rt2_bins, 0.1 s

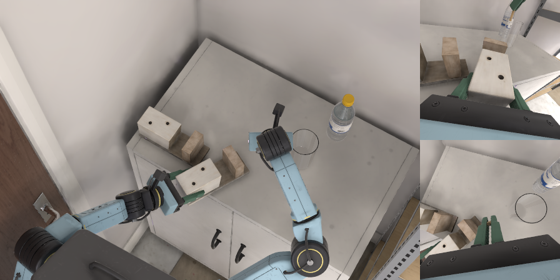R 405 -510 170, 45 -10 -89, -22 -98 0, 7. L 373 -292 51, 27 -87 -41, -95 -30 0, 66. Camera -344 -195 1904, 41 -8 -91, -22 -97 -1

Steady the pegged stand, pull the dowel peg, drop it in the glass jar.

0 129 109 130 128 128 115 255 128 128 128 128 128 128 132
